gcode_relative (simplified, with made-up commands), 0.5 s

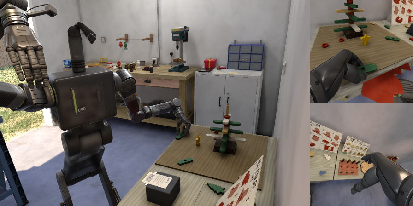R 437 -262 603, 0 0 -100, 100 0 0, 96, tips 15 -12 123, 21 106 124, 4 106 125, -13 107 122, -28 104 102. L 68 580 23, 23 -57 -79, -93 -37 -1, 15, tips 15 -25 124, 15 -65 126, 7 -44 74, -10 -40 66, -22 -39 60. Base. Camera 1117 -381 739, -77 55 -33, 60 80 -4

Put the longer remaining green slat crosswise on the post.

T2 G91 G1 X0.6 Y0.0 Z15.0 A0.0 B0.0 C0.3 S0.0
T2 M100 (thumb) 0.3 -6.3 -0.9
T2 M100 (index) 0.5 5.4 -1.3
T2 M100 (middle) 0.1 0.1 -4.1
T2 M100 (ring) 0.1 0.6 -3.9
T2 M100 (little) 1.0 -1.0 -4.7
